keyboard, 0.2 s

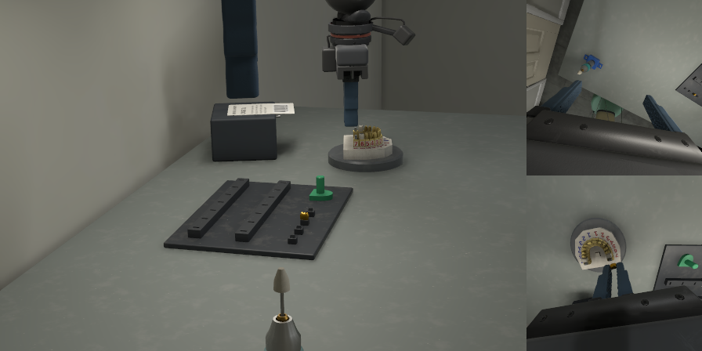R 128 353 1366, 0 100 0, -4 0 -100, 11. L -19 118 626, 0 100 0, -1 0 100, 110. Base. Camera 437, -1 31 95, 100 4 0

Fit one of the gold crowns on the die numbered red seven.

R> d2 f8 w5 e1 x11
